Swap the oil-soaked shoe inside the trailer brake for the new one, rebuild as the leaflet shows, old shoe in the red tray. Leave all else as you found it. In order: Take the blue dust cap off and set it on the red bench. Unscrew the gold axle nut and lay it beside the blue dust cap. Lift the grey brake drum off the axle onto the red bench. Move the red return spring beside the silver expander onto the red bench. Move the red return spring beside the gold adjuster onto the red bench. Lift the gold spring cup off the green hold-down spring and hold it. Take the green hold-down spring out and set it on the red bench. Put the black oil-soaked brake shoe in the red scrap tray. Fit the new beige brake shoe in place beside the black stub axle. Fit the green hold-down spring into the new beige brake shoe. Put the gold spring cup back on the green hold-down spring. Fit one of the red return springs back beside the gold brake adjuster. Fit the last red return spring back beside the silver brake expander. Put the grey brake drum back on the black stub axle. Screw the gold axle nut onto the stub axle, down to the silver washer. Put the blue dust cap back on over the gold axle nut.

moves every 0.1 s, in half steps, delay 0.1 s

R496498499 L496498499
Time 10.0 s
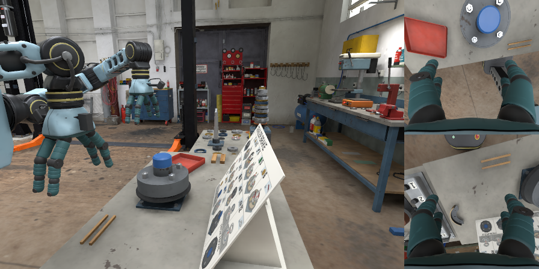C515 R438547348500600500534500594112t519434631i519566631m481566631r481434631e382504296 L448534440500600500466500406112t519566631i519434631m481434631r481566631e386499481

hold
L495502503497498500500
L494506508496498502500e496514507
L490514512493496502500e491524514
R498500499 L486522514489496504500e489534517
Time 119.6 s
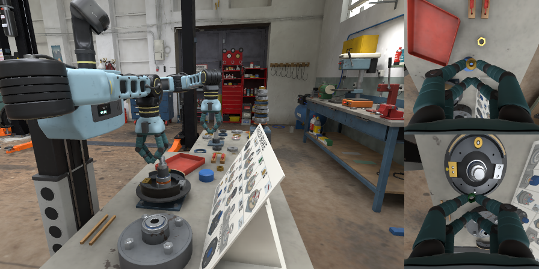C515 R461559409501600500600499492010t519488630i519513631m481506630r481495630e436504337 L510555475500600500599500486013t519514631i519485631m481495630r481505630e471508540

R448514633499464502500
R448544633502464501500
R450568624502466501500
R453584617503466500500
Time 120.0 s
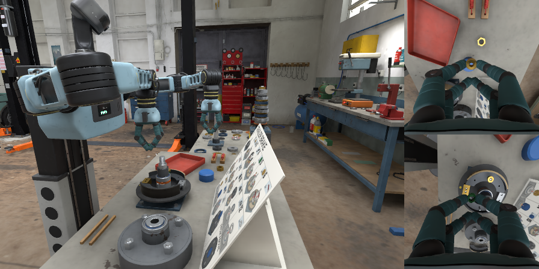C515 R454558428500600499599500511010t519488630i519513631m481506630r481495630e450501353 L510555475500600500599500486013t519514631i519485631m481495630r481505630e471508540

R456600607503470500500e551544617
R461612595503472500500e540550608
R465624580503478500500
R471630567503480500500
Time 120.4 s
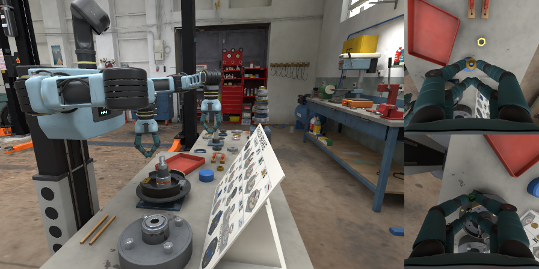C515 R448572445500600499596501527010t519488630i519513631m481506630r481495630e459507372 L510555475500600500599500486013t519514631i519485631m481495630r481505630e471508540

R476632548503486500500
R483624533503490500500
R488600518
R494572508
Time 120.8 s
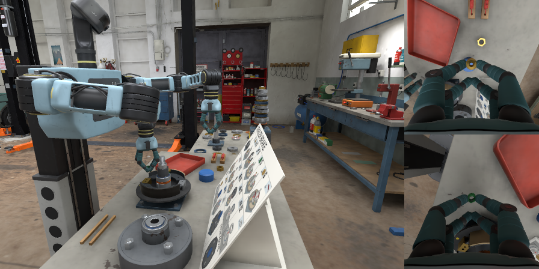C515 R444592455499600499594501535010t519488630i519513631m481506630r481495630e462518383 L510555475500600500599500486013t519514631i519485631m481495630r481505630e471507540

R496542502
hold
hold
hold
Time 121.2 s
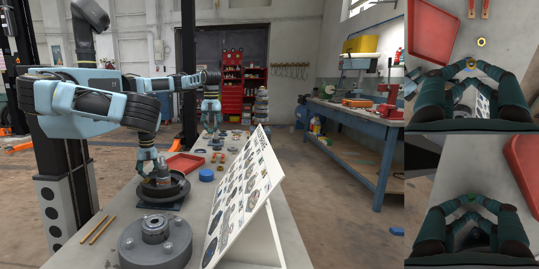C515 R444601456499600499593501536010t519488630i519513631m481506630r481495630e461523385 L510555475500600500599500486013t519514631i519485631m481495630r481505630e471507540

hold
R496500499
Rt500509496i500485493m500487493r500513493
Rt500503499i500495498m500495498r500505498 Li500519492
Rt500499500i500501500m500501500r500499500
R498500499t500497500i500503500m500503500r500497500
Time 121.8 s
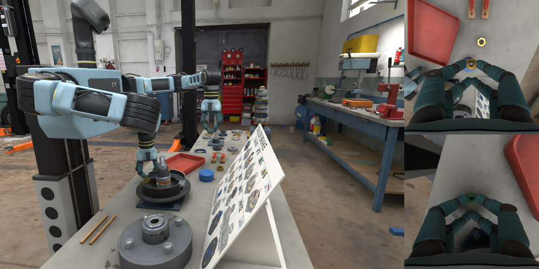C515 R444601456500600500593500536011t519487631i519514631m481506630r481494631e461523385 L510555475500600500599500486013t519514631i519485631m481495630r481505630e471507540

Rt500495500i500505500m500505500r500495500
Rt500490500i500509500m500512500r500487500
Rt500493500i500507500m500512500
Rt500497500i500502500r500490500
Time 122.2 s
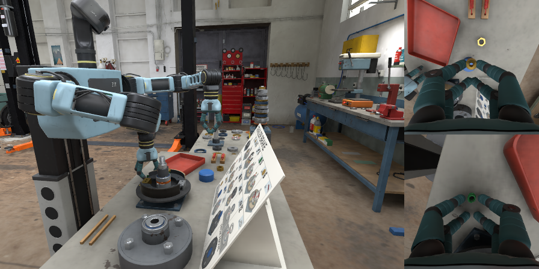C515 R444601456500600500593501536024t519480631i519520631m481513631r481487631e461523385 L510555475500600500599500486013t519514631i519485631m481495630r481505630e471507540

hold
hold
R498494499 L497498503
R498472499r500499500 L497498526500494500500
R498442499500498500500e505468491 L494498557500486500500
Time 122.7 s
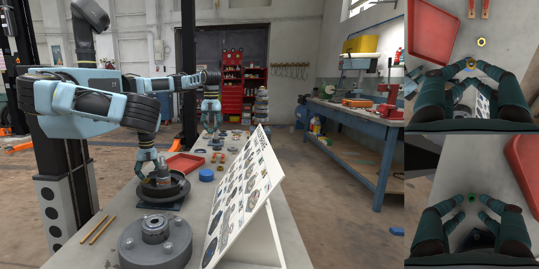C515 R444601456500600500593501536026t519479631i519521631m481520631r481480631e461523385 L510555475500600500599500486013t519514631i519485631m481495630r481505630e471507540

R501408493501496498500e505446481 L492500595500476500500
R504382483500490500500 L492500623500470500500
R511370465500480500500 L491500640502466501500
R519370443500470500500 L493498647502464501500
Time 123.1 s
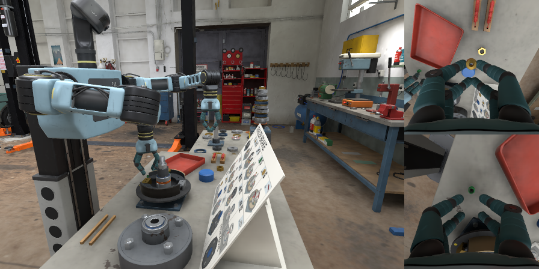C515 R444590455500600500592500538026t519479631i519521631m481520631r481479631e462516383 L510555487500600499600500496013t519514631i519485631m481495630r481505630e465508549

R525376422498458499500 L492498649502462501500
R531384409498450499500 L492498649502462501500
R533392400498444499500 L491498650502462501500
R535398394497442500500 L492498651503462500500
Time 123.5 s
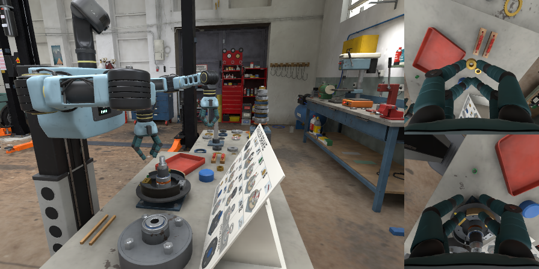C515 R448570445500600501584499555026t519479631i519521631m481520631r481479631e459506370 L509555510500600499599500515013t519514631i519485631m481495630r481505630e453509562

R537404388497438500500 L492498651503462500500
R538410384497436500500 L492498649503464500500
R541420378499434502500 L491498630502468501500
R543432375499432502500 L492498605502474501500
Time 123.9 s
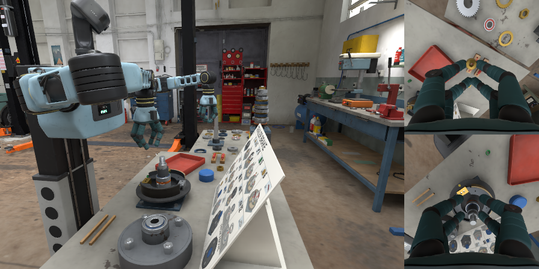C515 R454555429500600501562499578026t519479631i519521631m481520631r481479631e450501352 L509555534500600499594500535013t519514631i519485631m481495630r481505630e441509569

R543468375497432500500 L494498567
R541510381497434500500 L498498534501490498500
R532562405497448500500
R519604433497466500500e455546463
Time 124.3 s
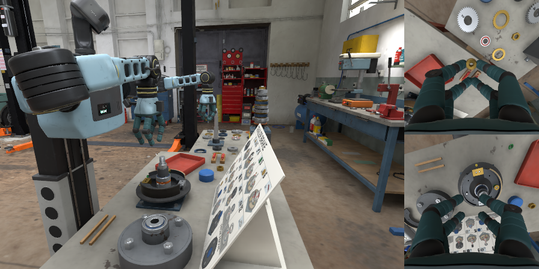C515 R461548411500600501531499595026t519479631i519521631m481520631r481479631e437502338 L508555547499600499589501545013t519514631i519485631m481495630r481505630e436509572

R510630462498482499500e475550480
R502638481498490499500e488550493
R499620492
R495594496
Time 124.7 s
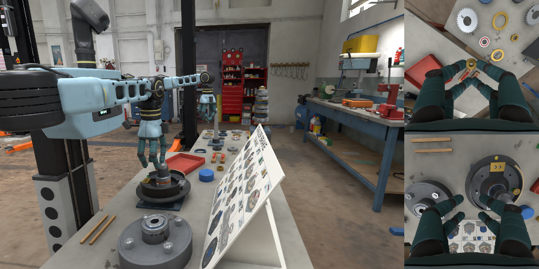C515 R464565403499600500516500599026t519479631i519521631m481520631r481479631e431510333 L508555548500600499589500546013t519514631i519485631m481495630r481505630e436510572

R495560496
hold
hold
hold
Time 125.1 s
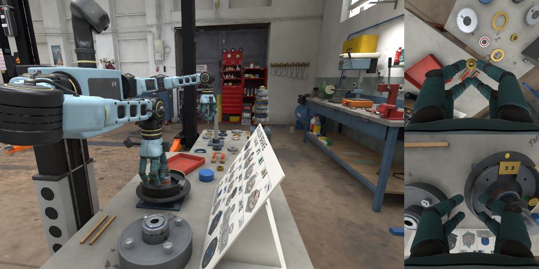C515 R463577402499600500515500599026t519479631i519521631m481520631r481479631e431514333 L508555548500600500589500546013t519514631i519485631m481495630r481505630e436509572

hold
hold
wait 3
R498520499
R501538498500498500500t500504500i500496500m500496500r500504500
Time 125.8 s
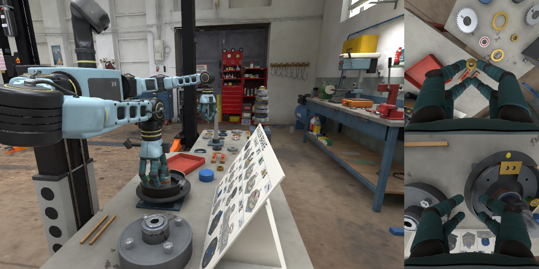C515 R463578402500600500515500599026t519479631i519521631m481520631r481479631e431514333 L508555548500600500589500546013t519514631i519485631m481495630r481505630e436509572

R501546498
R501540498t500504500i500496500r500504500
R498526499t500504500i500496500m500496500r500504500
Rt500504500i500496500m500496500r500504500
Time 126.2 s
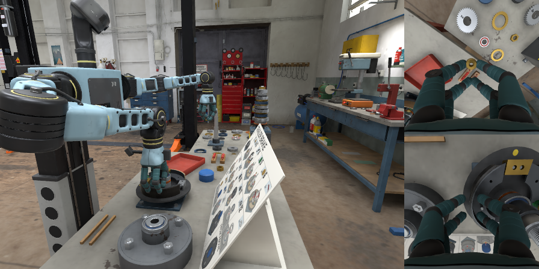C515 R464584402499600500514500599018t519483631i519517631m481517631r481483631e431517334 L508555548500600500589500546013t519514631i519485631m481495630r481505630e436509572

Rt500504500i500496500r500504500
Rt500504500i500496500m500496500r500504500
Rt500504500i500496500m500496500r500504500
Rt500504500i500496500r500504500
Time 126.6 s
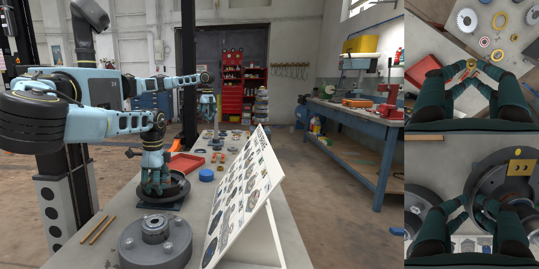C515 R464585402500600500514500599009t519488631i519513631m481513631r481487631e431518334 L508555548500600500589500546013t519514631i519485631m481495630r481505630e436509572

Rt500504500i500496500m500496500r500504500
Rt500504500i500496500m500501500r500504500
Rt500499500i500501500r500504500
Rt500501499i500498499m500499499r500501499
Rt500510495i500484492m500484493r500514493
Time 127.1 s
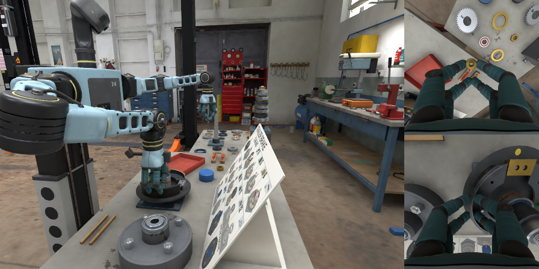C515 R464585402500600500514500599004t519490631i519511631m481512631r481491631e431518334 L508555548500600500589500546013t519514631i519485631m481495630r481505630e436509572

Rt500519490i500471483m500471484r500527483
R497496500t500524486i500464475m500464476r500534475
R498478499
R498458499m500467477
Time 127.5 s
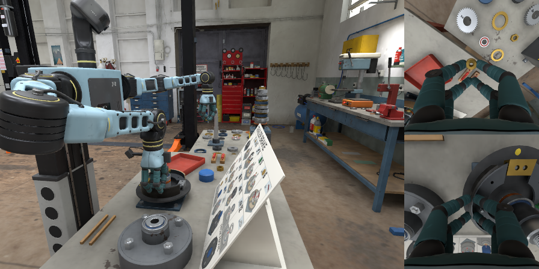C515 R464585402500600500514500599000t519493630i519508630m481509630r481493630e431518334 L508555548500600500589500546013t519514631i519485631m481495630r481505630e436509572

R498440499
R497426500 L496498499
R498406506500498500500e506460499
R500388516500496500500e512452507 Le503502500
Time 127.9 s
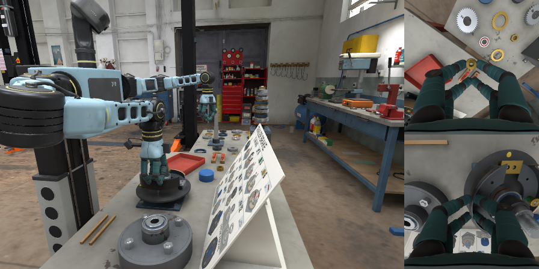C515 R464576402500600500514500599000t519493630i519508630m481508630r481493630e431515334 L508555548500600500589500546013t519514631i519485631m481495630r481505630e436509572

R502378535500494500500e532446521
R506378559500490500500
R510398589500486500500
R513424614500484500500
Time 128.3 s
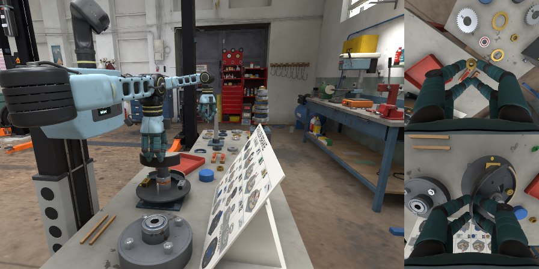C515 R465558408500600499511500599000t519493630i519508630m481508630r481493630e435507336 L508555548500600500589500546013t519514631i519485631m481495630r481505630e435510572

R514456631502482501500
R515484639503480500500e588482619
R515508642503480500500e579492627
R514526641501480498500e568502628
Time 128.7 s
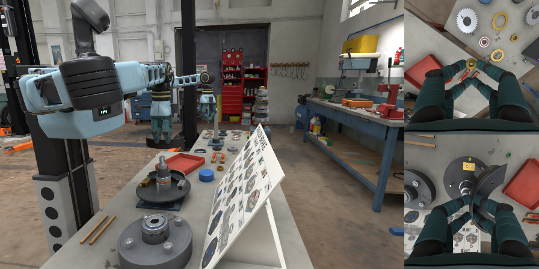C515 R468551428499600499501501600000t519493630i519508630m481508630r481493630e449503351 L508555548500600500589500546013t519514631i519485631m481495630r481505630e435509572

R514540638501480498500e557512629
R515552634501480498500e545522628
R516562629503480500500e534528626
R515572626504480498500 Le505498497
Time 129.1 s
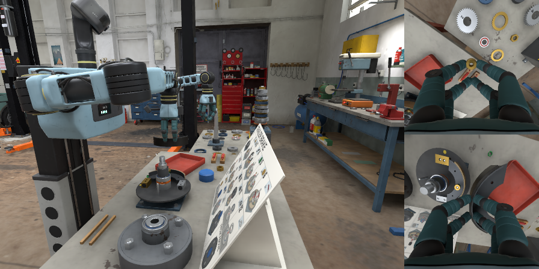C515 R470558449499600499490501600000t519493630i519508630m481508630r481493630e459503372 L508555548500600500589500546013t519514631i519485631m481495630r481505630e435510572

R513582619504482498500
R514590612503484497500
R511600597503486497500
R509602580503488497500
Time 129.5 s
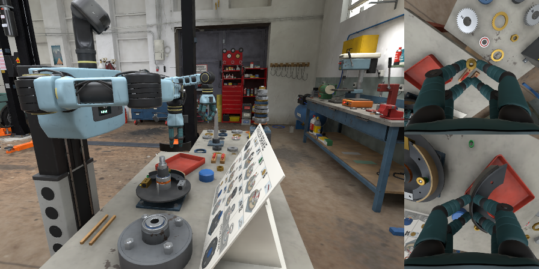C515 R473570468499600499481501598000t519493630i519508630m481508630r481493630e462508391 L508555548500600500589500546013t519514631i519485631m481495630r481505630e435509572

R505590553
R503572528
R500544510
R498524499501498498500
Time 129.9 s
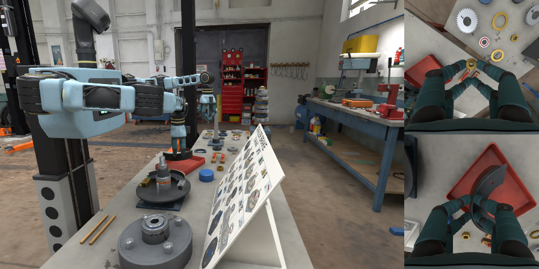C515 R474584477500600499477501597000t519493630i519508630m481509630r481493630e461516402 L508555548500600500589500546013t519514631i519485631m481495630r481505630e435509572

R497508497
hold
hold
hold
hold
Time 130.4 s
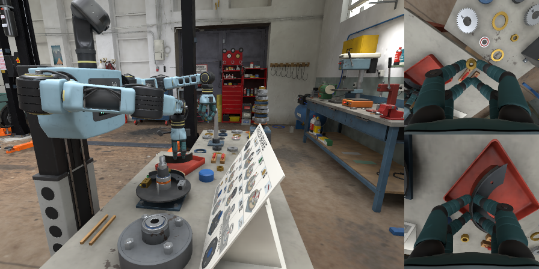C515 R474586477500600499476500597000t519493630i519508630m481508630r481493630e461518403 L508555548500600499589500546013t519514631i519485631m481495630r481505630e435509572

hold
hold
hold
hold
R498498496
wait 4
R497514497i500465474m500467476r500532477
